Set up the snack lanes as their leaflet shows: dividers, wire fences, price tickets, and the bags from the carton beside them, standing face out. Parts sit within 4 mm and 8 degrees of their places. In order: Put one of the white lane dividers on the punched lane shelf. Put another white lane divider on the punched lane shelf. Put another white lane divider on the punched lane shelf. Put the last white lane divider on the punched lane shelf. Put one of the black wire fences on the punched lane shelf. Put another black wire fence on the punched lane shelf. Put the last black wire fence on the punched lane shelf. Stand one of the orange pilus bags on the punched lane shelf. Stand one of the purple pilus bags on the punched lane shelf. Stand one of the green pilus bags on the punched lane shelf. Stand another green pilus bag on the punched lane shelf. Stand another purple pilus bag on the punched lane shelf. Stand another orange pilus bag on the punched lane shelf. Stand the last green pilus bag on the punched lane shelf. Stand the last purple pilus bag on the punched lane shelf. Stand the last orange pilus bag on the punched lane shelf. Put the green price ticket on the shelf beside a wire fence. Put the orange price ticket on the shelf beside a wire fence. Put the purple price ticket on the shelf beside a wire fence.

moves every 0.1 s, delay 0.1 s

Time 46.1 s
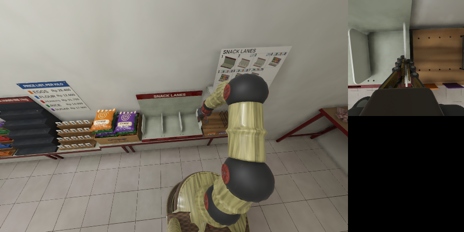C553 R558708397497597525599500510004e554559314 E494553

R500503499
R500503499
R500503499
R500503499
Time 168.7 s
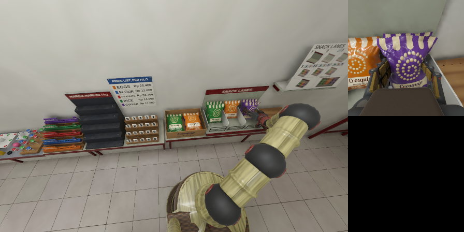C553 R673705424503547588600496498083e621592317 E494553

R499498498500500500540
R500497498501500500540
R499498499500500500540
R499498499500500500539
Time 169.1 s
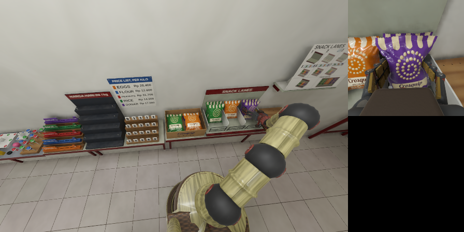C553 R673706423503547588600496498093e621592317 E494553

hold
hold
hold
hold
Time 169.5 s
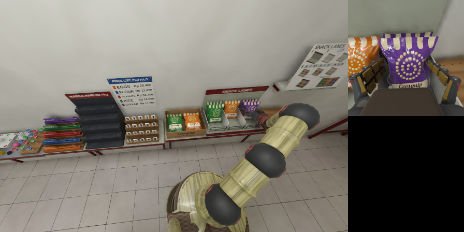C553 R673706423503547588600496498129e621592317 E494553

hold
hold
hold
hold
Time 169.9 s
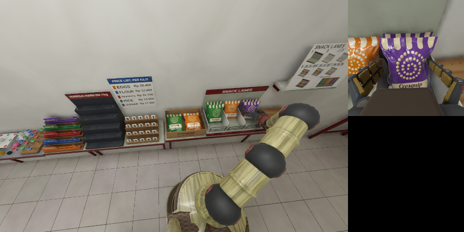C553 R673706423503547588600497498132e621592317 E494553

hold
R499497498
hold
R499497498
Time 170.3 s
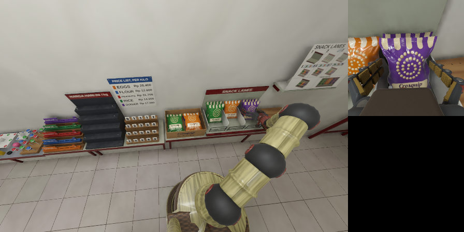C553 R673705423503547588600497498132e621592317 E494553

hold
hold
R499497486
R500495472
R500486464
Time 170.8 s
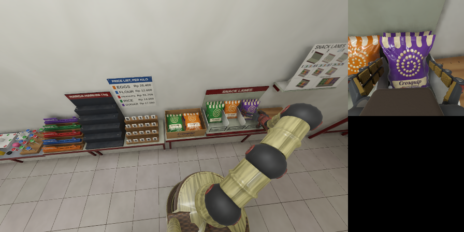C553 R673705419503547588600497498131e621591315 E494553

R498476464
R491466468498499500500
R483463473495499500500
R469469480491498500500
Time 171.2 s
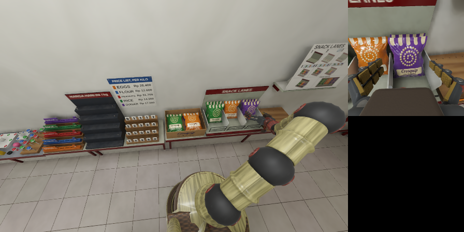C553 R672697407503548588600496498132e619579307 E494553

R456479486487497501500
R450483489485497501500
R450484490485497500500
R450484489485497500500
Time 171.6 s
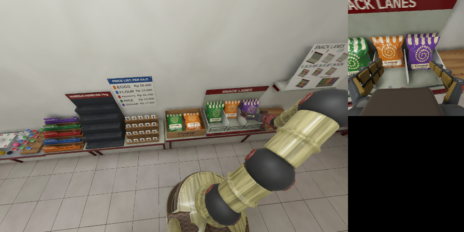C553 R653686399501564577600497502132e606562302 E494553

R449484488485497501500
R449484489484497501500
R449484490484497501500
R448486492485498500500
